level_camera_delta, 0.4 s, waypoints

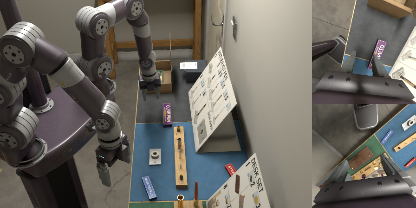R -169 853 728, 0 100 0, 51 0 86, 94. L -81 1037 1320, 0 99 12, 99 -1 12, 49. Base. Camera 1153, -4 63 77, 100 6 0

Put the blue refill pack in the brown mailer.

R500500500500500500500 L496504345494493500500 B500500500
